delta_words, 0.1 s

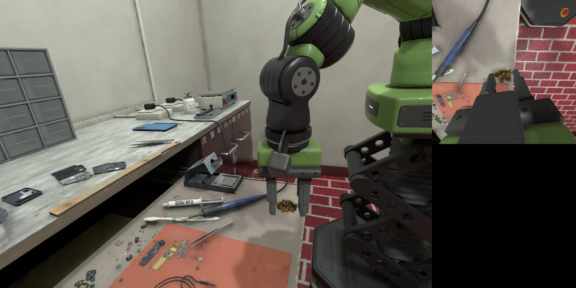R 103 250 339, 1 100 5, 97 0 -22, 40. Camera 309, -4 33 94, 99 11 0

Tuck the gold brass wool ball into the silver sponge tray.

R left 12 up 27 away 35 ccw 16 close 10
